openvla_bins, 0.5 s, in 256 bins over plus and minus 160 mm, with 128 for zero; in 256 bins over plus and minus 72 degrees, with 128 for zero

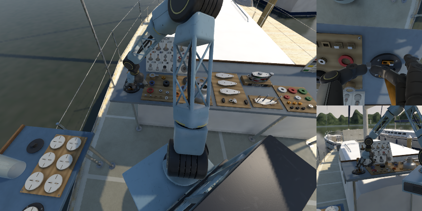R -156 -144 996, -1 42 91, -100 -9 3, 7, tips 0 -17 158, 30 101 174, 0 13 160, -30 101 174. Base. Camera 770, 0 -61 -79

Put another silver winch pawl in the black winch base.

77 113 149 128 128 128 0 128 128 128 128 127 129 128 128 128 128 128 128 128 128 128
